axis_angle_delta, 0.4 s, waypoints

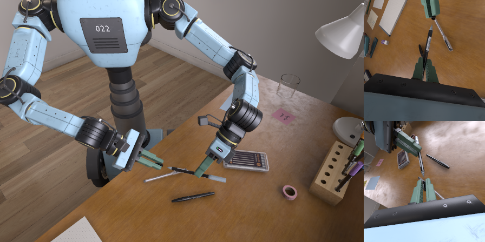R 500 178 78, 14 83 -54, 90 -34 -29, 9. L 537 301 83, 32 -57 -76, -76 32 -56, 9. Camera 902 221 653, -71 5 -70, 6 100 1

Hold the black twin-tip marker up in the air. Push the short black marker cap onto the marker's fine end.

right position: 0.4 0.8 0.0; rotation: -0.83 -0.26 0.50 0.1; gripper: 0.0
left position: 0.0 0.0 0.0; gripper: 0.0
